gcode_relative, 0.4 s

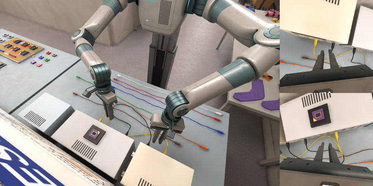R 716 3 116, 24 15 -96, -33 -92 -22, 19. L 717 278 115, 23 -8 -97, 35 -92 16, 19. Base. Camera 932 290 729, -55 -28 -78, -46 89 1

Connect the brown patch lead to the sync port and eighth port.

T1 G91 G1 X-20.4 Y-107.3 Z-4.7 A-3.6 B1.3 C-21.2 S19.5
T2 G91 G1 X-20.6 Y29.7 Z-6.3 A2.5 B1.2 C19.3 S19.5
